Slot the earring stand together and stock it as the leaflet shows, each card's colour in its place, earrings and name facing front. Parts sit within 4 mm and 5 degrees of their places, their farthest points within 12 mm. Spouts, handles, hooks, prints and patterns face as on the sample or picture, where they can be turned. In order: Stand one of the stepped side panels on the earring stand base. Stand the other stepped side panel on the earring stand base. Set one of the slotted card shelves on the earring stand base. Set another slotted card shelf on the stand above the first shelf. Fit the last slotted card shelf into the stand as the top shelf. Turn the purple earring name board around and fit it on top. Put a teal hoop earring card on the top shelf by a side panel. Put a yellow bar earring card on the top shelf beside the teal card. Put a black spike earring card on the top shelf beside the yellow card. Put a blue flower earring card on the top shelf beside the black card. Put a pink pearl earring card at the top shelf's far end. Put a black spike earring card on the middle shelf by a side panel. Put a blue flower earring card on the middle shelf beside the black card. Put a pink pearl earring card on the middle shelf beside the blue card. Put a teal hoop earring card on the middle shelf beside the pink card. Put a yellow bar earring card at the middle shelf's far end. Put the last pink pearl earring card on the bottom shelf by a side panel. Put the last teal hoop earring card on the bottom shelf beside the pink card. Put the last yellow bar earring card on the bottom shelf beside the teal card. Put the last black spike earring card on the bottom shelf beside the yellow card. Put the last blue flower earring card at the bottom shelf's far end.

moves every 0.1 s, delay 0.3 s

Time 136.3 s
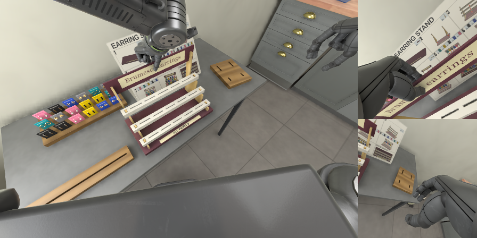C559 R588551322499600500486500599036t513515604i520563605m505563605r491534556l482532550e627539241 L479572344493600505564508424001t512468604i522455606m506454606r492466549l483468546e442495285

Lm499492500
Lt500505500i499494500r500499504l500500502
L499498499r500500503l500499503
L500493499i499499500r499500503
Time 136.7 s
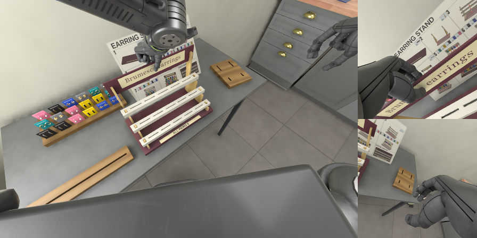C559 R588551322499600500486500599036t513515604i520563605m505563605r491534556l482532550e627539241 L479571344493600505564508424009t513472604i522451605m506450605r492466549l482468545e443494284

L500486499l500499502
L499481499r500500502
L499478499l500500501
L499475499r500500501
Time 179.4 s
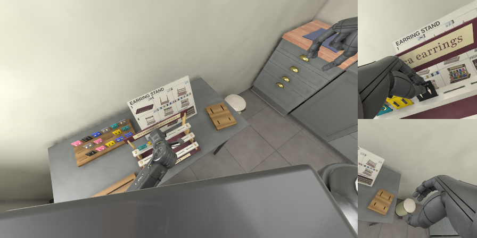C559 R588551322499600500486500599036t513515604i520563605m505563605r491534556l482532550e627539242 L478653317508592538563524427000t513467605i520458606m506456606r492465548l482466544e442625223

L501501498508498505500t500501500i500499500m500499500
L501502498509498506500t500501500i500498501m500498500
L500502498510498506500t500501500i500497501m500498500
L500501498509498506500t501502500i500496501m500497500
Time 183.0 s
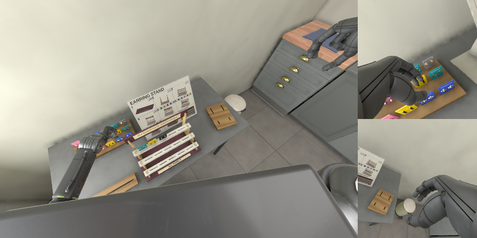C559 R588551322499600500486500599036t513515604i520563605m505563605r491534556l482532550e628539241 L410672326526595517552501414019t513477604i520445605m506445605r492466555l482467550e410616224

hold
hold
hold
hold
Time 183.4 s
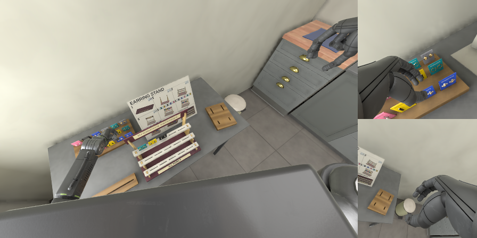C559 R588551322499600500486500599036t513515604i520563605m505563605r491534556l482532550e627539241 L409678326526595516551500414019t513477604i520445605m506445605r492466555l482467550e410616226

hold
L500500498
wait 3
L500505499t500497500i500502500m500503500
L500511499t500495500i500504500m500505500
L500515499499500500500m500506500
L500515499t500496500i500504500m500506500
L499510499t500496500i500504500m500506500
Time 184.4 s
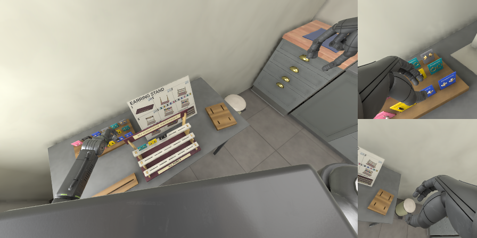C559 R588551322499600500486500599036t513515604i520563605m505563605r491534556l482532550e627539242 L410678326526595516551500414019t513476604i520445605m506445605r492466555l482467550e410616226

L499505499t500496500i500504500m500506500
Lt500496500i500504500m500505499
Lt500495500i500504500
Lt499500500i500505500m500501500
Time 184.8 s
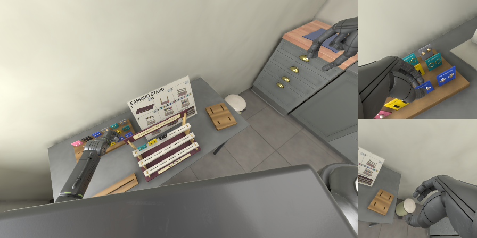C559 R588551322499600500486500599036t513515604i520563605m505563605r491534556l482532550e627539241 L410683326526595515551500414006t513470604i520450605m506453606r492466555l482467550e412617228

Lt500498499i500503500m499502499
Lt500494498i499501499m499504498
L500499499t501490497i499501499m499505498r500500498l500500498
L500493499t501491497l501500498
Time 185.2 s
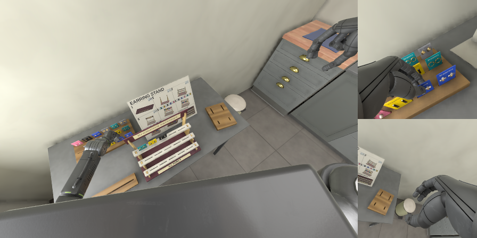C559 R588551322499600500486500599036t513515604i520563605m505563605r491534556l482532550e627539242 L410683326526595515551500414000t513468605i520455605m506456606r492466555l482467550e412617228

L499485499i500502499r500500497
L499476499m500506497l501500498e490494493
L499467498501500499500t500494498i499503499r500500498
L499456497502500496500
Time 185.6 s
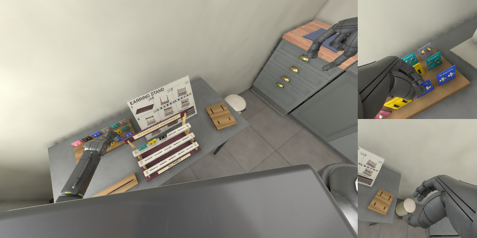C559 R588551322499600500486500599036t513515604i520563605m505563605r491534556l482532550e627539241 L410683326526595515551500414000t513466604i519455605m505456606r492466553l482467548e412617228

L500446496503501494500m500504498r500500498l500500498
L505439495504503491500
L513437493506504488500
L523438493508504486500
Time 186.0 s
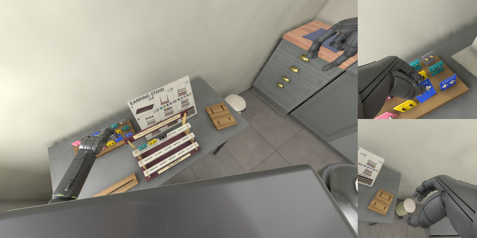C559 R588551322499600500486500599036t513515604i520563605m505563605r491534556l482532550e627539241 L409673326527595516552500414000t513466604i519455605m505457605r492466551l483467546e408615225

L532442493509504485500t500493498m499504498r499499499l500499499
L541446495509504485500
L546450497509504486500
L551455498509503488500
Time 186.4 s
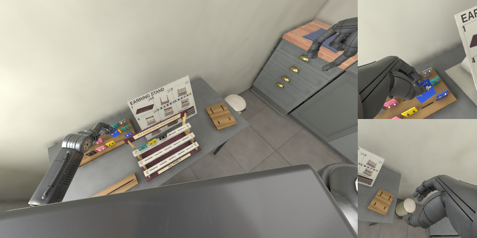C559 R588551322500600500486500599036t513515604i520563605m505563605r491534556l482532550e628539241 L413653324538590521549499413000t513466604i519455605m506457605r492466550l482467545e401610219

L554458499509502489500r500499499
L556461499509501491500
L557463500509501493500
L559465500508500494500
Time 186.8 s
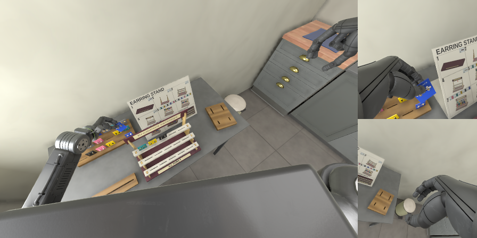C559 R588551322500600500486500599036t513515604i520563605m505563605r491534556l482532550e628539242 L428636324552581528546501411000t513466604i519455605m505457605r491466549l482466544e402610217

L560467501507500496500
L562469501505499498500
L563472501504498500500
L565477500503497503500e548515526
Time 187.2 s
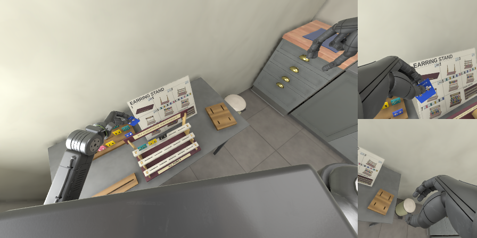C559 R588551322500600500486500599036t513515604i520563605m505563605r491534556l482532550e627539242 L447624324559573534545506411000t513466604i519455605m505457605r491465548l482466544e413617218

L566483500501496506500e539510531
L564496499498495510500e539507530
L557511497496494514500t499493498e544505524
L544530496493494516500e539504511
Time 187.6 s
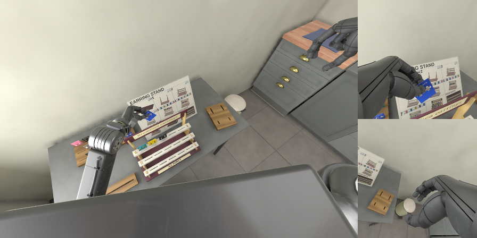C559 R588551322500600500486500599036t513515604i520563605m505563605r491534556l482532550e627539242 L465615324559571539546509412000t513466604i519455605m505457605r491465548l482466544e429623225

L530546495492495517500e528502500
L517556495493496514500e515500493
L507560495494497511500e505500489
L501556496496498507500e496500492
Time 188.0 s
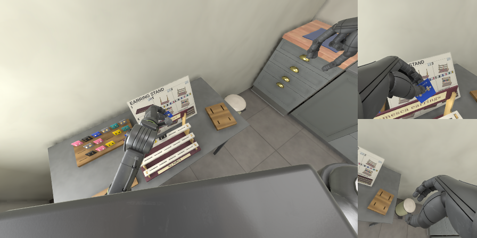C559 R588551322500600500486500599036t513515604i520563605m505563605r491534556l482532550e627539242 L487617324545580539551513415000t513466605i519455605m505457605r491465548l482466544e442625232

L499549496497499504500e491500496
L498537497499499502500e491500498
L499527498
L499515499
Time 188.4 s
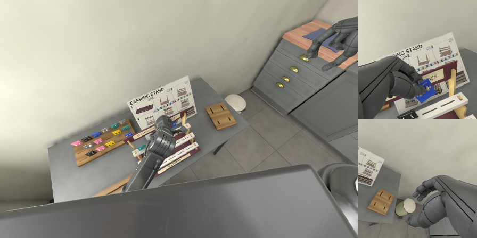C559 R588551322500600500486500599036t513515604i520563605m505563605r491534556l482532550e627539242 L491636323532588535553514416000t513466605i519455605m505457606r491465548l482466544e445626230

hold
L499502499
hold
hold
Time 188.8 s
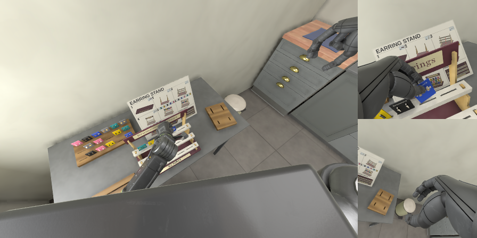C559 R588551322499600500486500599036t513515604i520563605m505563605r491534556l482532550e627539242 L491646323530589534553514416000t513466605i519455605m505457606r491465548l482466544e443625229

hold
L499500499501502501500
L499501498502506502500
L499502498503510503500
L498503498503512503500
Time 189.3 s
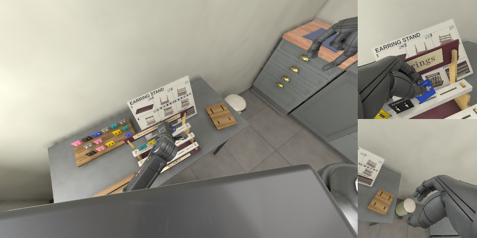C559 R588551322499600500486500599036t513515604i520563605m505563605r491534556l482532550e627539242 L491647323530589534553514416000t513466605i519455605m505457606r491465548l482466544e443625229

L497504499503510503500
L497505499502507502500
L497505500
L499505500499501503500
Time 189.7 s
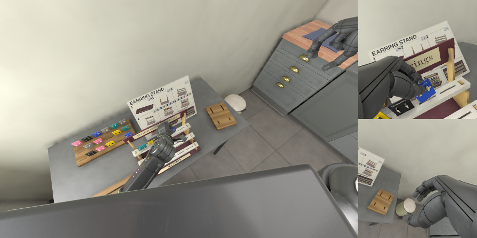C559 R588551322499600500486500599036t513515604i520563605m505563605r491534556l482532550e627539242 L490648323530589534545518413000t513466605i519455605m505457606r491465548l482466544e439625229

L501505501496500506500
L503504502495499509500
L503504502497495508500
L502504502499491507500
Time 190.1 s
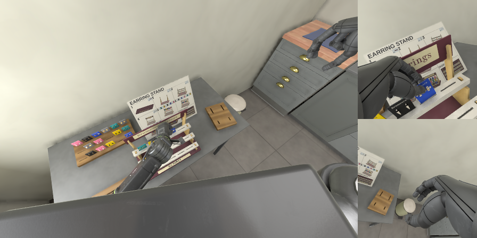C559 R588551322499600500486500599036t513515604i520563605m505563605r491534556l482532550e627539242 L490650323530589533539520410000t513466605i519455605m505457606r491465548l482466544e436625230

L501504501501487505500
L500503500502487505500
L500502500502490503500
hold
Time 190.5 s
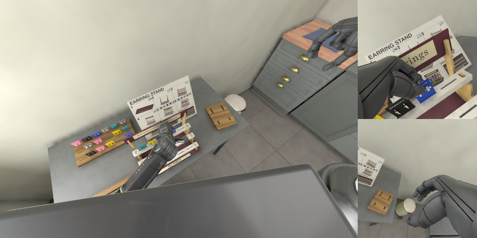C559 R588551322499600500486500599036t513515604i520563605m505563605r491534556l482532550e627539242 L491652324520593531541520411000t512466605i519455605m505457606r491465548l482466544e441625232

hold
hold
hold
hold
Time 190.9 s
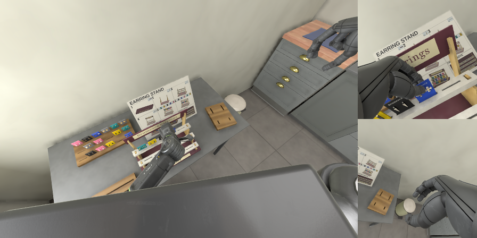C559 R588551322499600500486500599036t513515604i520563605m505563605r491534556l482532550e627539242 L491653324513593534551524417000t512466605i519455605m505457606r491465548l482466544e447626232

hold
hold
L498500499
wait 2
Lt499494498i500502499m499505497
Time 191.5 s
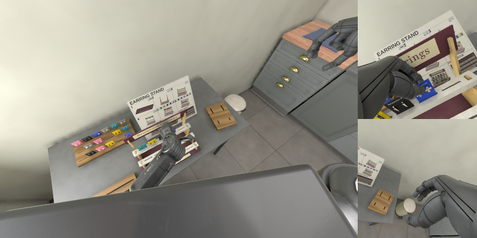C559 R588551322499600500486500599036t513515604i520563605m505563605r491534556l482532550e627539242 L491653324512593535551524417000t512466605i519455605m505457606r491465548l482466544e447626232

L499500499502498502500t499497499i500501500m500503499e500500502
L500500498505497505500t500501500i499500500m501500500
L500500498507495507500i500499500m500499500
L501500498509494507500t500502500i500498500m500498500
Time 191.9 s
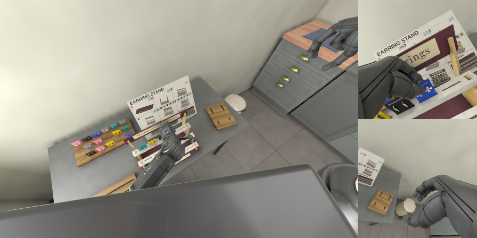C559 R588551322499600500486500599036t513515604i520563605m505563605r491534556l482532550e627539242 L490653324513593535551524417000t512466605i519455605m505456606r491465548l482466544e447626232

L501500498509494507500t500502500i500497500m500498500
L502500497508494507500t500503500i500497500m500497500e513499496
L501500498506496505500t500508500i500492500m500491499r500500501l500500501
L500499498r500502503
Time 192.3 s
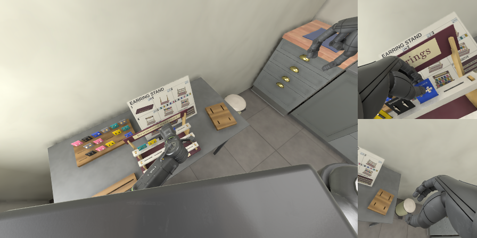C559 R588551322499600500486500599036t513515604i520563605m505563605r491534556l482532550e627539242 L490653324505591541553532422001t512468605i519454605m505455606r491465548l482466544e449626232

L500496498503499503500i501495500r500501505l500501504e507499495
L500492498504500504500e508499493
L500489498505500505500r500500502
L500487498505500505500r500500502l500500501
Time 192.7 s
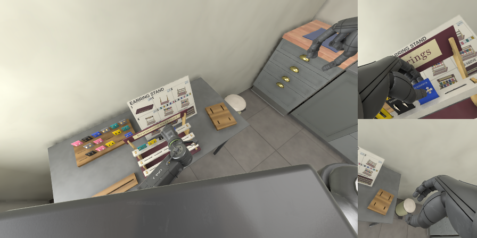C559 R588551322499600500486500599036t513515604i520563605m505563605r491534556l482532550e627539242 L491653324497588548555541427015t512475605i519447605m506447605r492465549l482466545e451625231

L500485498505500505500l500500501
L499482498504500504500r500500502l500500501
L496473498l500500501
L490463498500500500500e504500492
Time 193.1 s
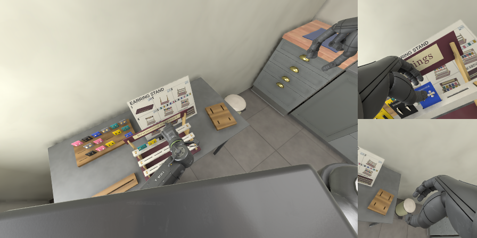C559 R588551322499600500486500599036t513515604i520563605m505563605r491534556l482532550e627539242 L491650324493585552553547429019t512476605i520445605m506445605r492466553l482467548e453625229

L478454497497500497500e504499487
L464451497495501495500l501500501e498500486
L449458496494501494500e486501489
L438469497493501493500e474501494
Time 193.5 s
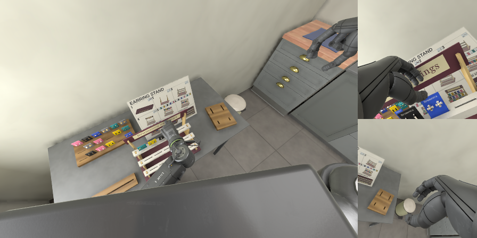C559 R588551322499600500486500599036t513515604i520563605m505563605r491534556l482532550e627539242 L490642324490583554551551431019t512477605i520445605m506445605r492466555l482467549e454625228

L432483498492501492500e465500496
L430494499492501492500e458498496
L429504499493501493500e453496494
L430512499493501493500e459495489
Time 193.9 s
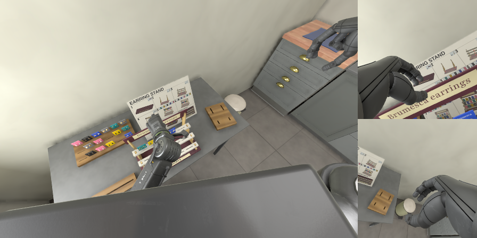C559 R588551322499600500486500599036t513515604i520563605m505563605r491534556l482532550e627539242 L476628323496588548554542427019t512477605i520445605m506445605r492466555l482467550e450625224

L431519499493501493500e465493485
L433524498493502494500e465491485
L435530497494502494500e460488485
L436533496494502495500e457485486
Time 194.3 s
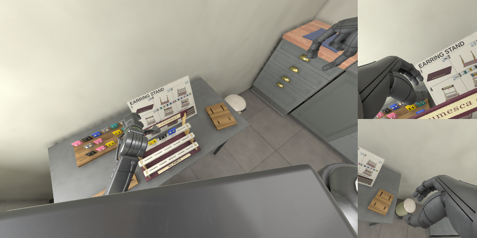C559 R588551322499600500486500599036t513515604i520563605m505563605r491534556l482532550e627539242 L453629323505592540556531423019t512477605i520445605m506445605r492466555l482467550e436624222

L437536494495501495500e458483486
L439538493495501495500
L440540491495501495500
L442541490495502496500
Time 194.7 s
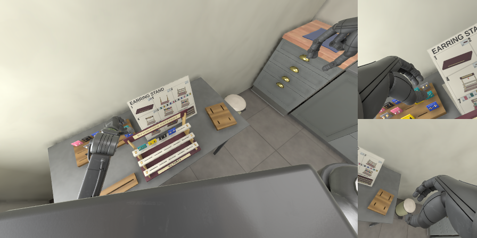C559 R588551322499600500486500599036t513515604i520563605m505563605r491534556l482532550e627539242 L432638322513594532555520419019t512477605i520445605m506445605r492466555l482467550e423621217

L443542488495502496500
L444543487495502496500
L446543485495501497500
L449542484496501497500
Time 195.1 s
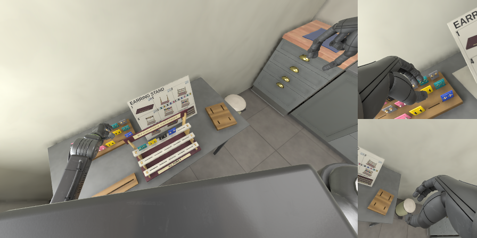C559 R588551322499600500486500599036t513515604i520563605m505563605r491534556l482532550e628539242 L413651320519595526554512417019t512477605i520445605m506445605r492466555l482467550e411615213

L456538484496501498500
L463533486496501498500
L473526489497501498500
L481520492498501499500
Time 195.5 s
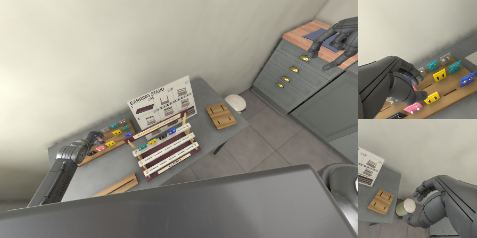C559 R588551322499600500486500599036t513515604i520563605m505563605r491534556l482532550e628539242 L396666316523595520553505415019t512477605i520445605m506445605r492466555l482467550e401608214

L490512494
L495506496499500500500
hold
hold
